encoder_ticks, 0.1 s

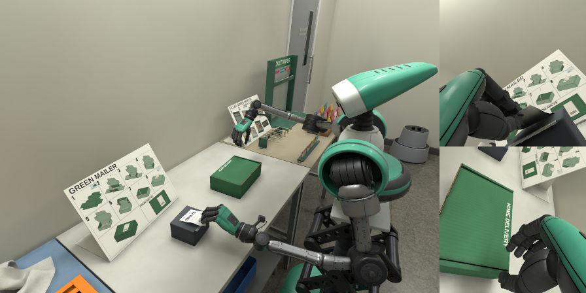R joints 73 39 -50 77 90 -81 -42, 580 -164 170, 1 -1 -100, 32 95 0, 30, tips 15 25 124, 21 69 125, 4 69 125, -12 70 122, -28 72 109. L joints -20 10 23 119 135 -12 -114, 475 372 110, 91 5 -41, -41 -3 -91, 0, tips 15 -39 125, 21 -49 125, 3 -51 126, -12 -47 121, -28 -49 110. Torso joints 267. Base. Camera 54 990 758, 46 -78 -43, -86 -50 -1
2874,2492,1483,2926,3074,1124,1575,30,15,25,124,21,69,125,4,69,125,-12,70,122,-28,72,109,1816,2164,2308,3406,3585,1909,749,0,15,-39,125,21,-49,125,3,-51,126,-12,-47,121,-28,-49,110,267,0,0,2048

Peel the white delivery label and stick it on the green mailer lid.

2874,2492,1482,2926,3074,1124,1574,30,15,24,124,21,69,125,4,69,125,-12,70,122,-28,72,109,1794,2239,2300,3462,3585,1991,809,0,17,-57,118,20,-42,122,4,-47,124,-12,-46,121,-28,-49,110,268,0,0,2048
